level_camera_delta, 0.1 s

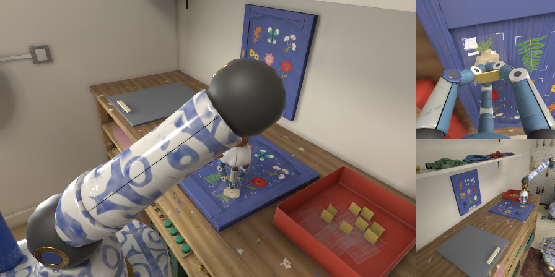R 89 532 605, -1 100 2, 8 -2 100, 0, tips 0 -6 145, 8 2 145, -5 5 146. Base. Camera 593, 2 53 85, 100 -3 0

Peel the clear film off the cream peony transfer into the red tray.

R500500500500500500505t500512493i483493489m517487487 B500500500
